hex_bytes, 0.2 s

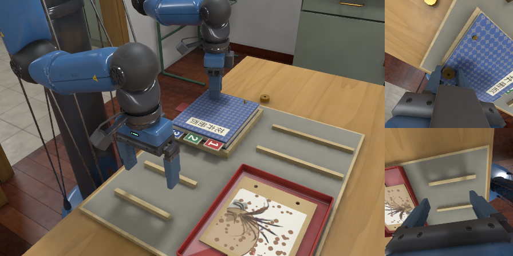R -98 466 490, 1 100 0, -85 1 53, 93. L 47 495 835, 0 100 0, -17 1 -99, 37. Base. Camera 558, -2 60 80, 100 4 0

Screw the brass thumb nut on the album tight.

8008008008008008000178017FF8008047FC53AFEE800800800
